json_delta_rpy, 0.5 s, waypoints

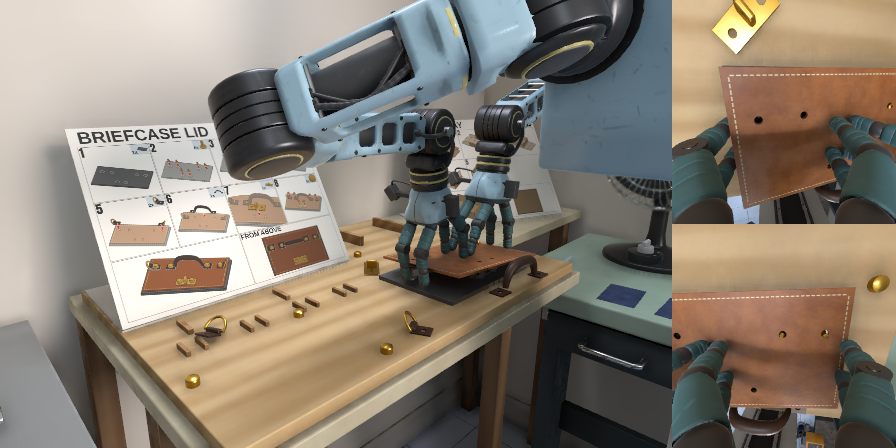R 297 -88 57, 0 14 -99, 0 -99 -14, 112, tips 19 -66 131, 19 66 131, -19 66 131, -19 -66 131. L 297 55 56, 0 -18 -98, 0 -98 18, 93, tips 19 55 131, 19 -54 131, -19 -54 131, -19 55 131. Base. Camera -135 660 314, 72 -64 -26, -67 -74 -1

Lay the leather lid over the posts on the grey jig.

{"right": {"position": {"x": 0.3, "y": -1.2, "z": 1.1}, "rotation": {"roll": 0.4, "pitch": 0.0, "yaw": -0.1}, "thumb": {"thumb_x": 0.0, "thumb_y": -0.6, "thumb_z": 0.2}, "index": {"index_x": 0.0, "index_y": -0.9, "index_z": 1.0}, "middle": {"middle_x": 0.0, "middle_y": -0.1, "middle_z": 1.1}, "ring": {"ring_x": 0.0, "ring_y": -0.5, "ring_z": -0.2}}, "left": {"position": {"x": 0.5, "y": -1.2, "z": 2.2}, "rotation": {"roll": -0.1, "pitch": 0.0, "yaw": -0.1}, "grip": 0.82, "thumb": {"thumb_x": 0.0, "thumb_y": -0.1, "thumb_z": -0.7}, "index": {"index_x": 0.0, "index_y": 2.0, "index_z": 1.0}, "middle": {"middle_x": 0.0, "middle_y": 0.4, "middle_z": 0.5}, "ring": {"ring_x": 0.0, "ring_y": 0.4, "ring_z": -0.1}}}
